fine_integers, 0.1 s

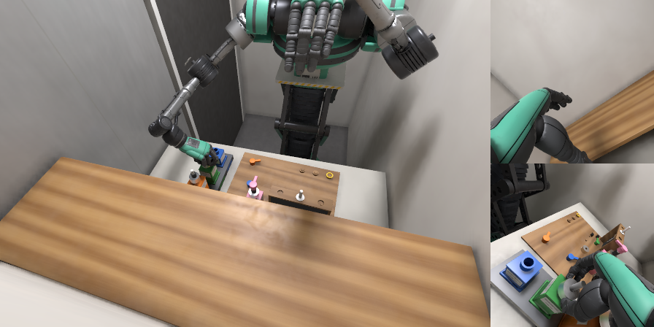R 482 -317 139, -1 0 -100, -18 98 0, 30, tips 15 24 124, 24 69 125, 6 70 125, -10 40 65, -21 39 58. L 583 3 624, 49 0 -87, -87 0 -49, 96, tips 15 12 123, 21 -106 124, 4 -106 125, -13 -107 122, -28 -104 102. Base. Camera 980 46 855, -57 -23 -78, -28 96 -8
48214,-31726,13920,2890,-31226,-26,3023,1467,2433,12411,2366,6906,12523,633,7006,12465,-988,4048,6496,-2136,3930,5848,58327,264,62393,-19350,19266,-5107,9600,1508,1199,12309,2111,-10565,12424,398,-10619,12530,-1254,-10691,12154,-2813,-10439,10221,0,0,0

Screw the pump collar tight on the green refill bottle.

48121,-31807,13691,-4905,-31003,49,1416,1602,3637,12124,2288,6344,12356,633,6532,12308,-988,4047,6212,-2103,3970,5730,58235,191,62430,-19342,19263,-5105,9600,1503,1196,12310,2112,-10563,12425,398,-10617,12531,-1257,-10692,12153,-2815,-10438,10222,-1,0,2
